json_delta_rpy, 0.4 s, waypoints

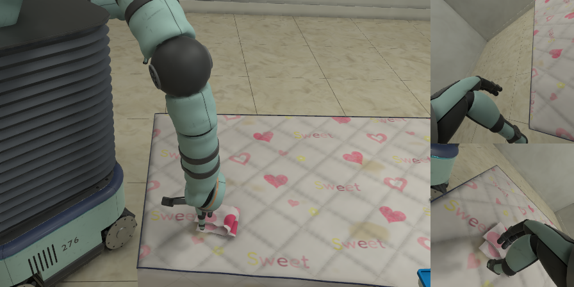R 226 -443 55, -4 -3 -100, 85 52 -5, 32, tips 13 17 104, 18 62 106, 3 61 106. L 466 -20 251, 0 0 -100, -100 0 0, 81, tips 13 10 103, 18 -89 104, 3 -89 105. Camera -312 -911 812, 62 51 -60, 67 -74 5

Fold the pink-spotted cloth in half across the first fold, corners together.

{"right": {"position": {"x": -6.5, "y": -2.2, "z": -1.5}, "rotation": {"roll": 5.2, "pitch": -15.1, "yaw": -22.9}, "thumb": {"thumb_x": -0.1, "thumb_y": 0.4, "thumb_z": -0.1}, "index": {"index_x": 0.0, "index_y": 0.4, "index_z": -0.5}, "middle": {"middle_x": 0.0, "middle_y": -0.2, "middle_z": -0.1}}, "left": {"position": {"x": -0.1, "y": 0.1, "z": 0.1}}}
